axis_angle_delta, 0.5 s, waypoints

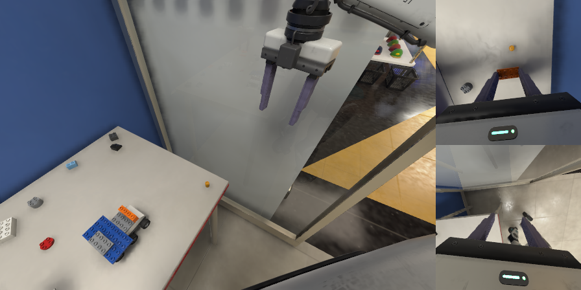R 450 -260 308, 0 0 -100, -87 -50 0, 76. L 279 739 49, 0 0 -100, 73 69 0, 57. Base. Head -15 47. Camera 147 -21 564, 66 -18 -73, -26 -97 0

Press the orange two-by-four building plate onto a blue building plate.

left position: 0.8 -4.7 5.3; gripper: 4.7
base: 0.0 0.0 0.0
head: 0.1 0.0
